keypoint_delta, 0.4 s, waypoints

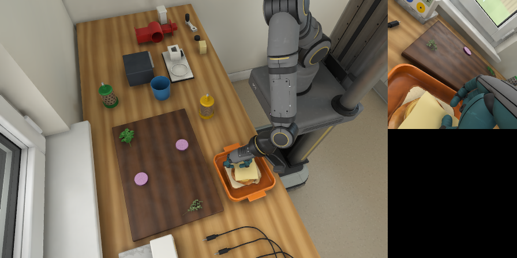R 137 755 326, 1 100 0, -100 1 0, 9, tips 14 23 90, 15 52 92, 5 37 59. Base. Camera 800, 0 85 53, 100 0 0

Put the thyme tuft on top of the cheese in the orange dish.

R481447493503501490490500494t500497501i499507500m500500503 B500500500
